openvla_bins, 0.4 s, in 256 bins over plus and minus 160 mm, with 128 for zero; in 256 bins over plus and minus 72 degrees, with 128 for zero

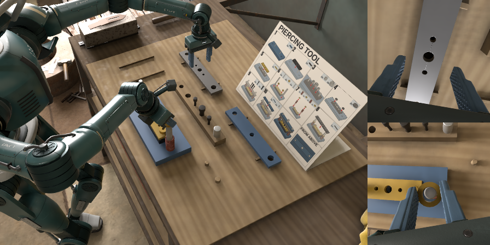R -48 -8 1167, 38 31 87, 67 56 -49, 30. L 63 -238 1498, 0 65 76, -89 35 -29, 64. Base. Camera 1065, -1 -65 -76

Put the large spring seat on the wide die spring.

128 128 128 128 128 128 0 128 129 130 128 128 128 148 128 128 128
